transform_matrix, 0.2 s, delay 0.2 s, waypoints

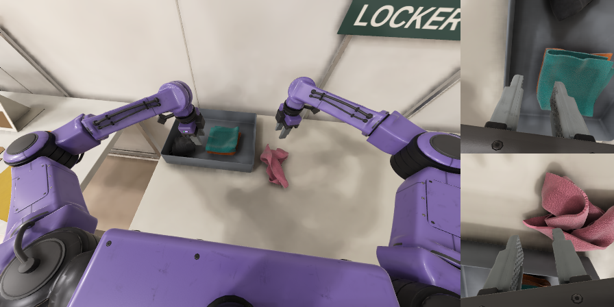R 590 -157 963, 1 4 -100, -95 -33 -2, 37. L 493 178 993, 9 -14 -99, 100 -1 9, 34. Base. Head 7 57. Camera 120 8 1484, 54 7 -84, 12 -99 0
right matrix: 0.326 -0.945 0.011 0.590 -0.945 -0.325 0.040 -0.157 -0.034 -0.024 -0.999 0.963; gripper: 0.037
left matrix: 0.019 0.996 0.087 0.493 0.990 -0.006 -0.141 0.178 -0.140 0.089 -0.986 0.993; gripper: 0.034
base: 0.000 0.000 0.000
head: 0.121 0.999

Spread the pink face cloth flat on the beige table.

right matrix: 0.419 -0.908 0.000 0.606 -0.908 -0.419 -0.003 -0.187 0.003 0.002 -1.000 0.958
left matrix: 0.018 0.996 0.086 0.493 0.990 -0.006 -0.142 0.178 -0.141 0.088 -0.986 0.993
base: 0.001 0.000 0.001
head: 0.107 0.997
